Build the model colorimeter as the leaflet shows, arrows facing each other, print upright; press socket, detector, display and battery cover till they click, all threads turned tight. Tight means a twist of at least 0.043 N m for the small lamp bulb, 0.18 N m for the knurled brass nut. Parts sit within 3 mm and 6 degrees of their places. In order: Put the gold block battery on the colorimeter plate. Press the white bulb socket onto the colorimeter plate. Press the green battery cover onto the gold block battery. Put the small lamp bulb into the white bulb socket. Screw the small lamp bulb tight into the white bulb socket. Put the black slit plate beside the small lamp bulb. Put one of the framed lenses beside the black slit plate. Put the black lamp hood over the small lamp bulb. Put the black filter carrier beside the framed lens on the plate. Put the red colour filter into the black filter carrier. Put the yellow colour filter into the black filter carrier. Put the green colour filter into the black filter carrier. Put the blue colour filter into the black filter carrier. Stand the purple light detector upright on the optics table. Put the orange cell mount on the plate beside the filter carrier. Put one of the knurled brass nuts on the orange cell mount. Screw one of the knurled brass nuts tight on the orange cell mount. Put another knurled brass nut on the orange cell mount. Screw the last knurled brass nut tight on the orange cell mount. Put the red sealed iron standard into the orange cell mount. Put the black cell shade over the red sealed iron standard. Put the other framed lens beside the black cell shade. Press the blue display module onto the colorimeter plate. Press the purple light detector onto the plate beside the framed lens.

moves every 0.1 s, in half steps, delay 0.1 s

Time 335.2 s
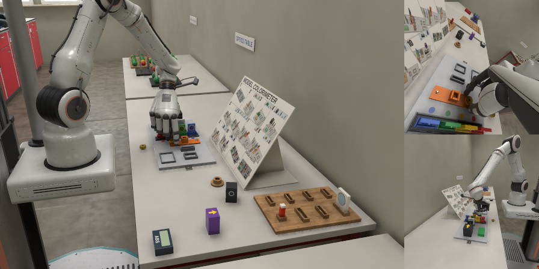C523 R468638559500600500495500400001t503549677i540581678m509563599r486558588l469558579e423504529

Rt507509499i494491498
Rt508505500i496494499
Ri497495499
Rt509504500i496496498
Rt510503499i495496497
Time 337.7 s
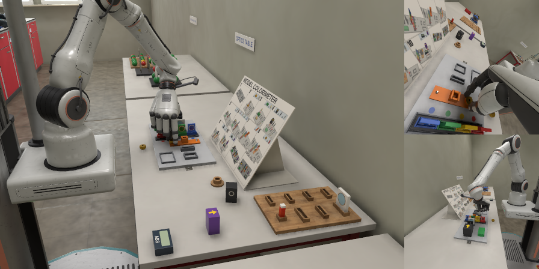C523 R468638559500600500495500400000t506551677i535580679m509563599r486558588l469558579e423504529

Rt512504498i494496497
Rt512505498i493495497
Rt512506498i493494497
Rt511508498i495493498
hold
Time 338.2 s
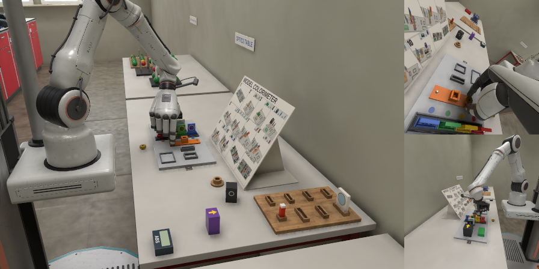C523 R468638559500600500495500400008t516544677i525585678m509563599r486558588l469558579e423505529

Rt504498500i498502500
Rt502495500i499505500
Rt500496500i501504500
Rt493499500i507502500
Rt486504500i513497500
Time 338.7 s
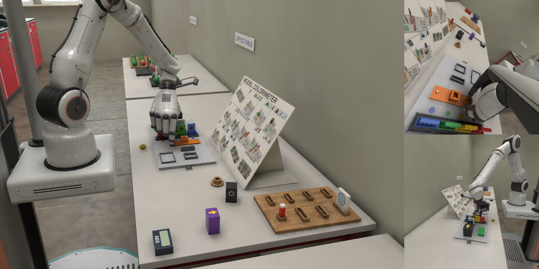C523 R468638559500600500495500400015t518540677i525589679m509563599r486558588l469558579e423504529

Rt484508500i515493500
Rt490509500i510492500
Rt498509499i502492499
Rt505509499i496491498
Rt507509499i494491498
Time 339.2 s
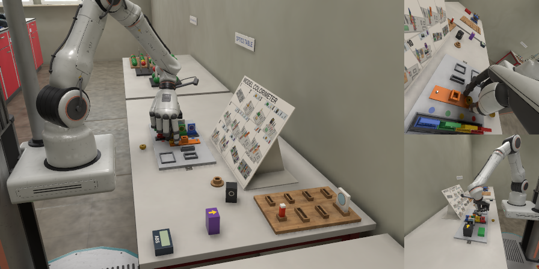C523 R468638559500600500495500400000t504551677i539579678m509563599r486558588l469558579e423504529

Rt508505500i496494499
Rt508505500i496495498
Rt509504500i496495498
Rt510504499i494496498
Rt512503499i494496498
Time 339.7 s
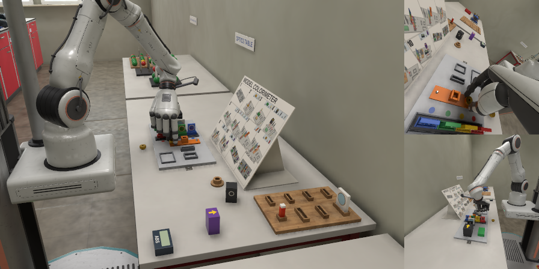C523 R468638559500600500495500400000t506550677i535580679m509563599r486558588l469558579e423504529

Rt513504498i493496497
Rt513505498i493495497
Rt513507498i494494497
hold
Rt507507498i498493498
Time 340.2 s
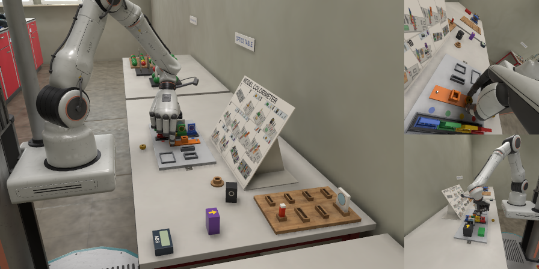C523 R468638559500600500496500400008t516545677i523585678m509563599r486558588l469558579e423505529

Rt505501499i499499499
Rt505496500i499504500
Rt504496500i500505500
hold
hold
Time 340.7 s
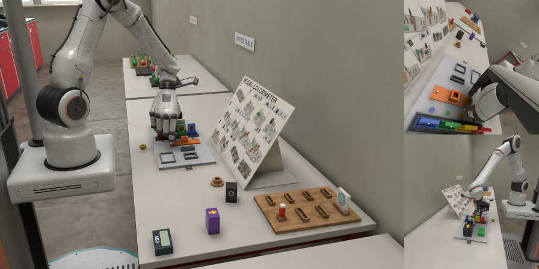C523 R468638559500600500495500400014t520541677i522589678m509563599r486558588l469558579e423504529

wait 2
Rm500500502r500500501
Rt501501500i499501500m500500503r500500503l500500502
Rm500500503
Rt500498500i499503500m499500503r500500503l500500502
Rt500496500i499504500m499500503r500500503l500499502
Rt500497500r500499502
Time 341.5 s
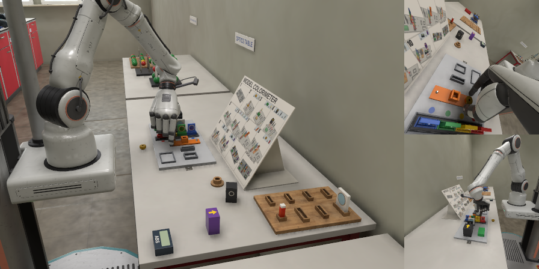C523 R468638559500600500495500400016t521540677i522592678m509563602r486558591l469558582e423504529

Rm500499502l501499501
Rl501499501
R500492498
R500484498l501499501
R498474498
R498470498
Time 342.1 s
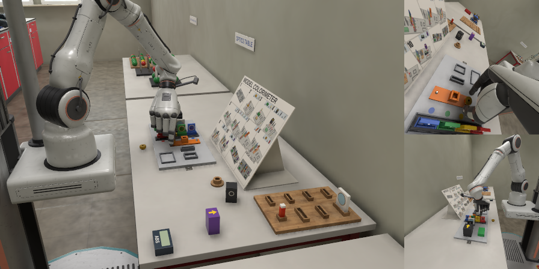C523 R468637559500600500495500400020t521537676i521595678m509562606r486557594l470556584e423504528

R500472498
R500478498i500501500
R500488498i501501500
Rm499500500
hold
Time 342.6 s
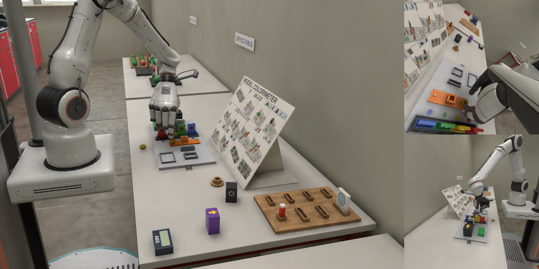C523 R468631559500600500495500400020t521537676i522595678m509562606r486557594l470555584e421502525

R498498498
R496494498t500498500i499502500
R484482496
R468472494
R442474492i500501500
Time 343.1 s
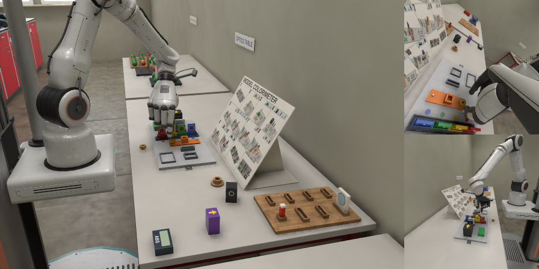C523 R465627558500600500495500400023t521536677i522597678m508562606r486557594l470555584e418500523

R422486490
R412500487
R414512487
R426528490
R442536492500498502500
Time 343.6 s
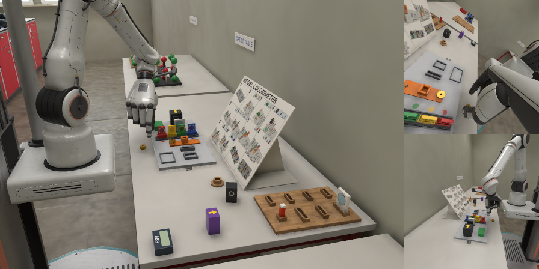C523 R446628556501600500495500400023t521536676i523597678m508562606r486557594l470555584e410497518

R466538494
R486530496
R496514498i500501499m499500500
hold
Ri500501500
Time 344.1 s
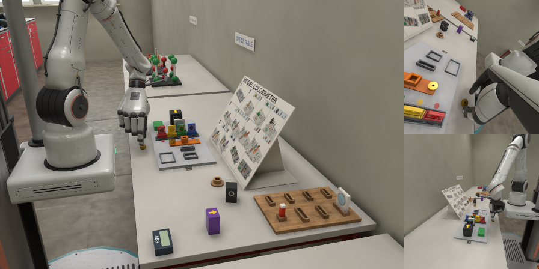C523 R439635555500600500496500400023t521536676i523597678m507562606r486557594l470555584e409498521

Rm499499500
R500502498t500502500i500499500
R500506498t501502500i501500500
R500508498500502500500t501506499i501496499m500500497r500500498l500500499
R500510498t501500500i500501500m499500500r499500500l500500501
R500510498t500502500i500498500m500500499r500500499l500500499
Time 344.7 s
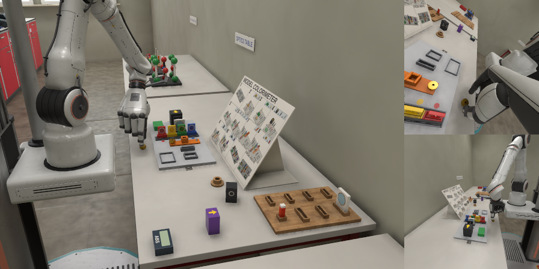C523 R439636555500600500496500400019t521539676i524596678m507562605r486557593l470555584e410498522

R500510498t500505499i500496499m500500496r500501497l500501497
R500510498502500500500t500508498i501492498r500500496l501501496
R500510498t500498501i500504501m499500503r500500502l500500502
R500510498t500498501i500503501m499500503r500500503l500499502
R500510498t500494501i499504501m500500504r500500503l500499503
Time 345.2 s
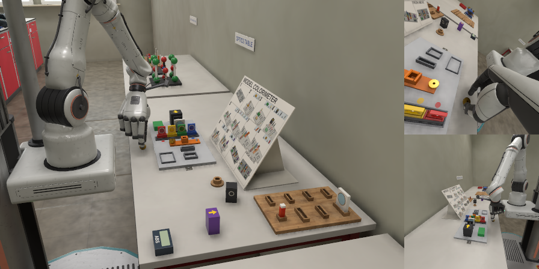C523 R439639555500600500495500400011t522544675i525592677m506561602r486557591l470556582e410499524

R500510498i501500500m499500501
R500508498
R500510498
R500510498
R500510498
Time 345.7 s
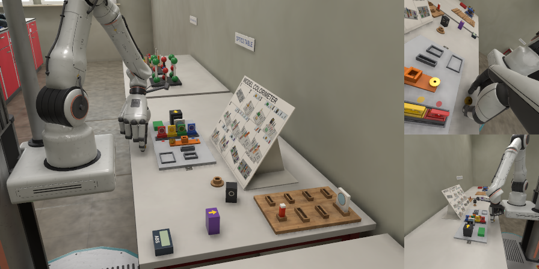C523 R439643555500600500495500400019t522538676i526595678m505561605r486557594l470555585e411500526

R500498498i499500500
R500498500i497500500m501501500
Rt500503500i497501500m502501500
Rt500507499i498497499m502500497r500501497l501501497
Rt500510498i499493498m501500495r500500496l501501496
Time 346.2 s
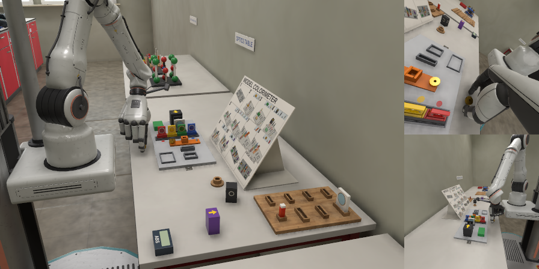C523 R439643555500600500495500400018t522540676i524596678m507562605r486557594l470555585e411500526

Rr500500496
Ri500496499m501500496r500500496l501501496
Rt501503500m501500496r500500496
R500496498i499498500m501500496r500501496l501501497
Ri499497500m501500496r500501496l500501497
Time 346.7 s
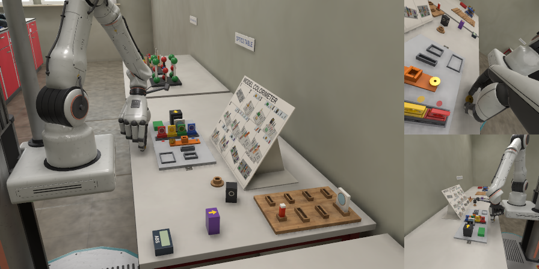C523 R439643555500600500495500400008t522547675i524590676m508562598r486557587l470557578e411500526

Rt500504499i499495499m500500496r499501496l500501497
R500494498t500505499i500494499m500500496r499501496l500501497
R500486498t500506499m500501496l500501497
R500478498r500502498l500501498
R498476498t500507499i501494499m500502498r500502498
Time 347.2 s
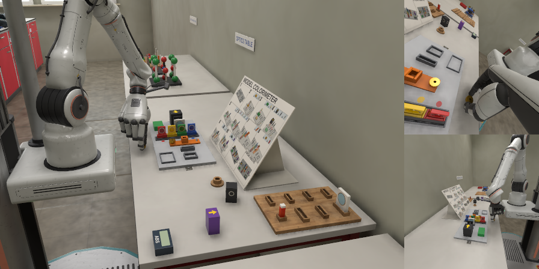C523 R439641555500600500495500400007t522547676i522590677m509562590r486558581l469559573e410499524

R500484500
R500494498t500507498i501493498r499502499
Ri501492498
hold
R502496500
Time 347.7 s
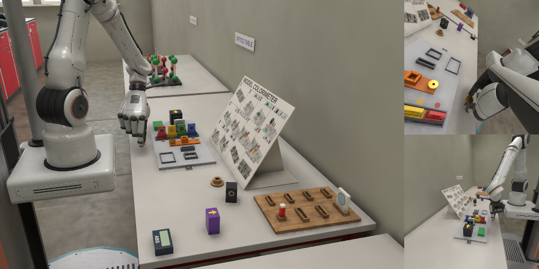C523 R439638555500600500495500400008t521548676i522589677m509564589r485561580l469559573e410498523

R508478500
R520458502
R548450506
R574454512
R592464515498500500500
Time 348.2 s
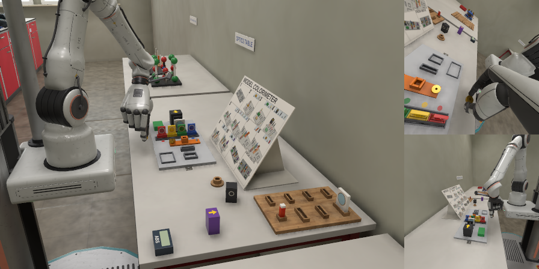C523 R444631556500600501496501400008t521548676i522589677m509564589r485561580l469559573e410497519

R598476517
R598488517
R600494517
R602504515
R600512515500500498500
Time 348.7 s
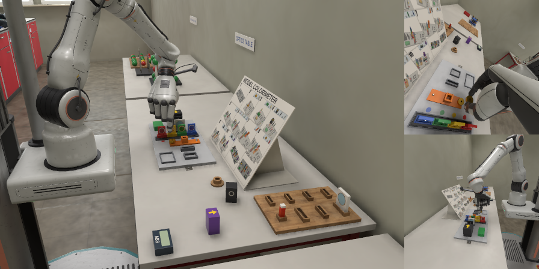C523 R470625561498600500496500400008t521548676i522589677m509564589r485561580l469559573e420501524

R592522515
R580530512
R556534506
R530532502500498498500
R510520500
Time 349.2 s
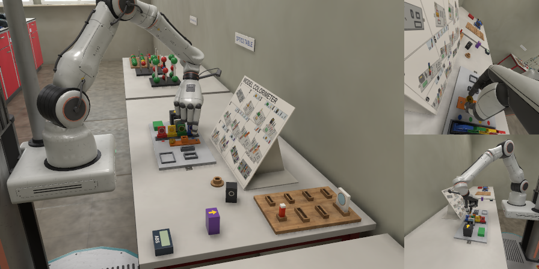C523 R492631565498600499495499400008t521548676i522589677m509564589r485561580l469559573e433511532

hold
hold
hold
hold
R498502500
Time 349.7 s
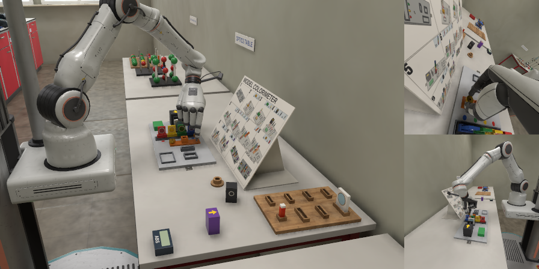C523 R493634565499600499496499400008t521548676i522589677m509564589r485561580l469559573e435513533

R498506500
R498510500
R498510500502502498500
R498508500
R498508498
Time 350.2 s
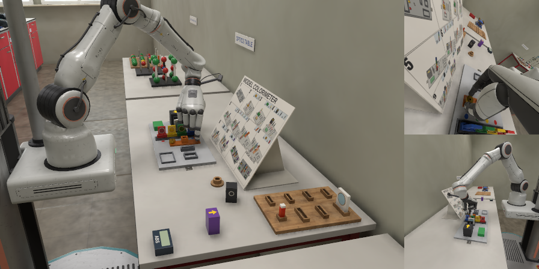C523 R493636566500600500495500400008t521548676i522589677m509564589r485561580l469559573e435514534

R500508498
R500510498
R498498498
hold
hold
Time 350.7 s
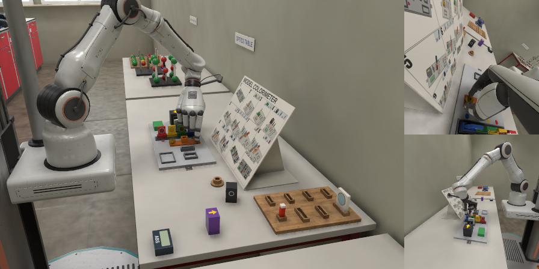C523 R493637565500600500495500400007t521548675i522590677m509564589r485561580l469559573e435514535

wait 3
Rt501505499i501495499m500500501r500500501l500500501
Rt500497500i500503500m500500503r500499502l500499502
Rt499495500i501505500m500499504r500499503l501499503
Rt493497500i506503500m500499504r500499503l501499503
Rt487502500i513498500m500500503r500500503
Rt484508500i515493500m500500503l501500502
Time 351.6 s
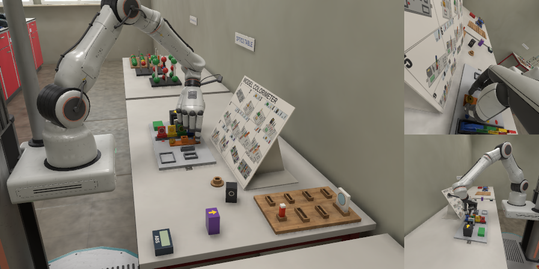C523 R493637566500600500495500400013t516544676i527594677m509563594r486560584l469558576e435514535

Rt488510500i510491500r500500502
Rt496509499i503492499m500500502l501500502
Rt504509499i498492498r500499502
Rt507508499i495491498m500500501
Rt508506500i496495499m500500501
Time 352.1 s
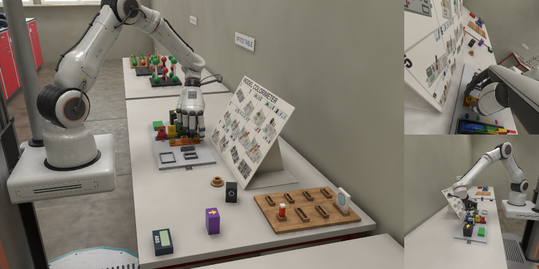C523 R493637566500600500495500400000t503555675i538581676m509563597r486559587l469558579e435514534

Rt508505500i496496499
Rt509504499i496497498l500500501
Rt511504498i495497498m500500501r500500501
Rt512504498i494497498
Rt513505498i493496498
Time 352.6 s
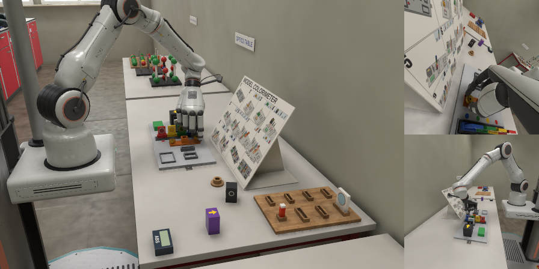C523 R493637565500600500495500400002t509551676i532586677m509563598r486559588l469558580e435514534

Rt512506498i492495498
Rt511508498i493494498
Rt509509497
Rt505500499i498501500
Rt503497499i499504500
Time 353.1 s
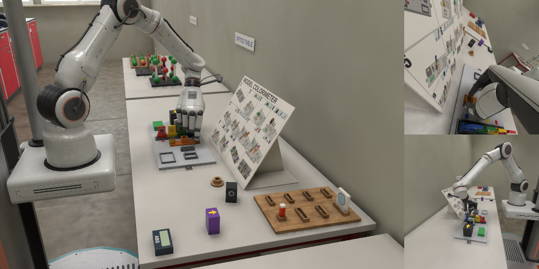C523 R493637565500600500495500400007t520548676i522589677m509563598r486559588l469558580e435514534

Rt502496500i500505500
Rt496497500i503503500
Rt488500500i510499500
Rt483506500i516494500
Rt484509500i515491500
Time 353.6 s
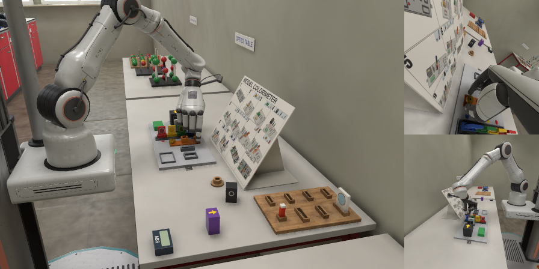C523 R493637565500600500495500400012t513545676i529593678m509563598r486559588l469558580e435514534

Rt492509500i507492499
Rt501509500i499492499
Rt507509499i495491498
Rt508509499i495492498
Rt508505499i497496499
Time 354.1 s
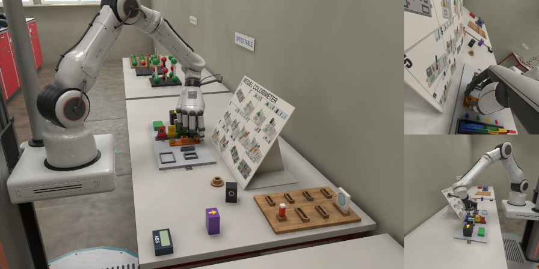C523 R493637566500600500495500400000t504555676i537581677m509563598r486559588l469558580e435514534

Rt508504499i496497498
Rt510504499i495497498
Rt511504498i494497498
Rt512505498i493497498
Rt513506498i493496498
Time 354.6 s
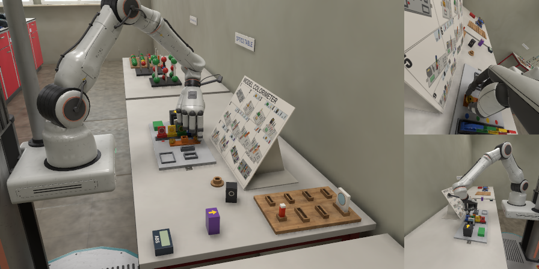C523 R493637565500600500495500400004t511550676i530587677m509563598r486559588l469558580e435514535

Rt512507498i493494498
Rt510508497i495493498
Rt508509497
Rt503498499i499502500
Rt502495500i499505500
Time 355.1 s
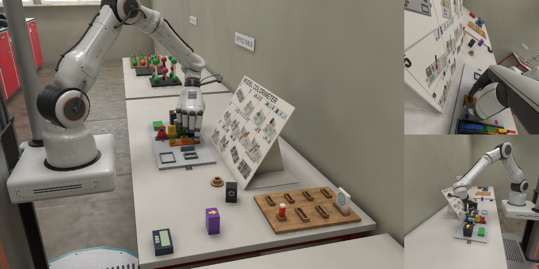C523 R493637565500600500495500400007t521548676i522589678m509563598r486559588l469558580e435514535

Rt499496500i501504500
Rt492499500i507502500
Rt485504500i514497500
Rt483508500i516492500
Rt488509500i510491500
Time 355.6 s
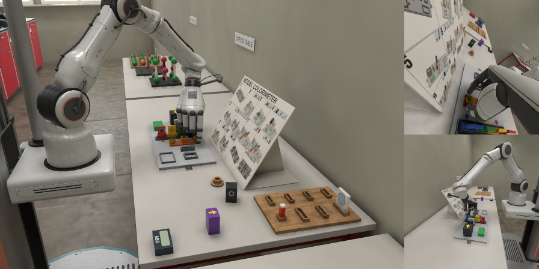C523 R493637565500600500495500400010t510546676i533592678m509563598r486559588l469558580e435514534

Rt497509499i502492499
Rt505509499i497491498
Rt508509499i495491498
Rt508506500i496495499
Rt508505499i496496498
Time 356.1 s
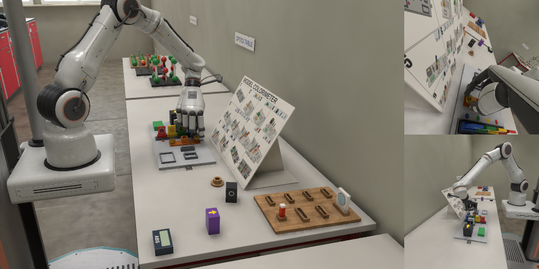C523 R493637566500600500495500400000t504555676i537581677m509563598r486559588l469558580e435514535

Rt509504499i496497498
Rt511504499i495497498
Rt512505498i494497498
Rt513505498i493496498
Rt512507497i492495497
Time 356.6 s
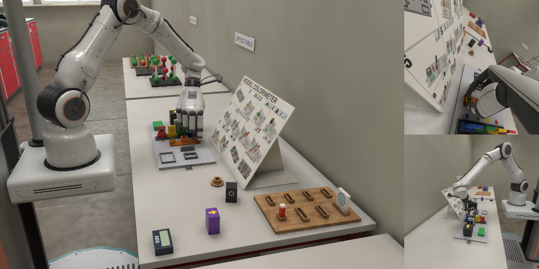C523 R493637565500600500495500400005t513550676i529587678m509563598r486559588l469558580e435514534

Rt511508497i494494498
Rt509509497
Rt504499500i498501500
Rt503496500i499504500
Rt501496500i499504500
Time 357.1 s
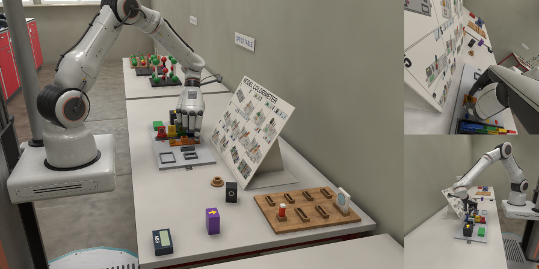C523 R493637565500600500495500400010t522546676i522591678m509563598r486559588l469558580e435514535

Rt495497500i504503500
Rt487501500i511499500
Rt482507500i516494500
Rt485510500i514491500
Rt494509499i506491499
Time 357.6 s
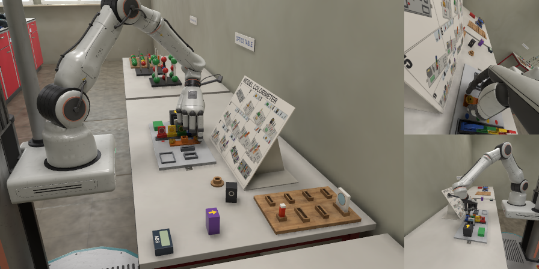C523 R493637565500600500495500400004t503550676i539588678m509563598r486559588l469558580e435514534

Rt503509499i499491498
Rt507509499i494491498
Rt508506500i495495499
hold
Rt508505499
